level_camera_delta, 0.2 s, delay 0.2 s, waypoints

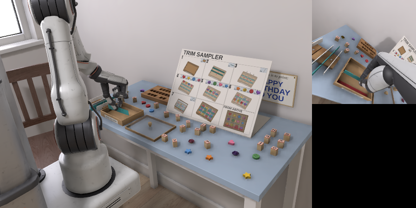R -226 564 1188, 6 99 -8, 78 0 62, 0, tips 22 57 176, 23 75 178, 9 64 89, -14 62 80, -32 60 72. Base. Camera 623, -4 43 90, 100 8 0

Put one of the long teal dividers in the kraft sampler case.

R498504502502500502501t501509497i502491497m500499500r500500500l501499501 B500500500
